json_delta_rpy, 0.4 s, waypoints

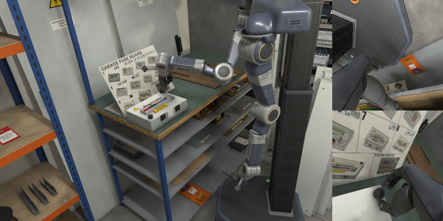R 542 -143 939, 0 0 -100, 24 -97 0, 34, tips 15 22 124, 23 71 125, 6 72 125, -10 40 66, -21 39 60. L 171 93 513, 72 -58 -38, 49 6 87, 96, tips 15 12 123, 21 -106 124, 4 -106 125, -13 -107 122, -28 -104 102. Base. Camera 162 1231 1616, 23 -84 -50, -97 -21 -10

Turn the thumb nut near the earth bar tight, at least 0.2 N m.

{"right": {"position": {"x": 31.5, "y": 12.2, "z": -1.0}, "thumb": {"thumb_x": 1.3, "thumb_y": 0.2, "thumb_z": 0.1}, "index": {"index_x": 0.0, "index_y": 0.1, "index_z": 0.0}, "middle": {"middle_x": -0.3, "middle_y": 0.1, "middle_z": 0.0}, "ring": {"ring_x": -0.1, "ring_y": -0.1, "ring_z": 0.0}, "little": {"little_x": -0.4, "little_y": 0.0, "little_z": 0.1}}, "left": {"position": {"x": 0.4, "y": 0.2, "z": -0.2}}, "base": {"forward": 0.0, "left": -0.1, "turn_left": 0.0}}
